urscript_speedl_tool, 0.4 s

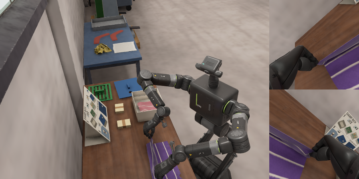R 12 1240 1167, 0 100 -1, -99 0 -16, 0, tips 15 38 126, 20 50 125, 3 47 126, -13 47 122, -27 49 109. L 63 1241 850, -1 100 0, 99 1 16, 0, tips 12 -45 124, 22 -48 125, 4 -49 127, -13 -47 122, -28 -49 109. Base. Camera 1356, -4 58 81, 100 7 0

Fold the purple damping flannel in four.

speedl(in_tool([0.001, -0.035, 0.043, 0.00, 0.00, 0.00]), a=5) # right
rq_move(255) # right
set_thumb([0.000, 0.000, 0.000]) # right
set_index([0.000, 0.000, 0.000]) # right
set_middle([0.000, 0.000, 0.000]) # right
set_ring([0.000, 0.000, 0.000]) # right
set_little([0.000, 0.000, 0.000]) # right
speedl(in_tool([-0.001, 0.035, 0.042, 0.00, 0.00, 0.00]), a=5) # left
rq_move(255) # left
set_thumb([0.000, 0.000, 0.000]) # left
set_index([0.000, 0.000, 0.000]) # left
set_middle([0.000, 0.000, 0.000]) # left
set_ring([0.000, 0.000, 0.000]) # left
set_little([0.000, 0.000, 0.000]) # left
set_base([0.000, 0.000, 0.000])
